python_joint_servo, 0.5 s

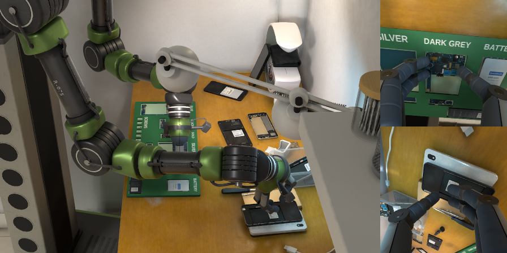R joints 9 13 92 48 -70 129, 626 -184 75, 17 29 -94, -72 -62 -32, 12, tips 0 -15 145, 12 14 147, -12 14 146. L joints -35 -11 116 26 -76 138, 344 -20 22, 0 2 -100, 22 -97 -2, 44, tips 0 30 145, 12 -30 147, -12 -30 147. Torso joints 578. Base. Camera 624 -1255 1054, -16 80 -58, 98 20 0
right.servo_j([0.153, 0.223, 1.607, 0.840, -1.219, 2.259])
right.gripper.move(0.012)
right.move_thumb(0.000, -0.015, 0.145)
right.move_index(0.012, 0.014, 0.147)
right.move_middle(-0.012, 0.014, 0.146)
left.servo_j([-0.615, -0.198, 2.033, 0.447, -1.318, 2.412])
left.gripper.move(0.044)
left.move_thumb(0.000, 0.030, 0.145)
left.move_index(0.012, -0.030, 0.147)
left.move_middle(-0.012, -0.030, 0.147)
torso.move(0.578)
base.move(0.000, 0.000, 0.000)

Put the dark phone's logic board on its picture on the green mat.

right.move_thumb(0.000, -0.015, 0.146)
right.move_index(0.012, 0.015, 0.147)
left.gripper.move(0.048)
left.move_thumb(0.000, 0.033, 0.145)
left.move_index(0.012, -0.032, 0.147)
left.move_middle(-0.012, -0.032, 0.147)
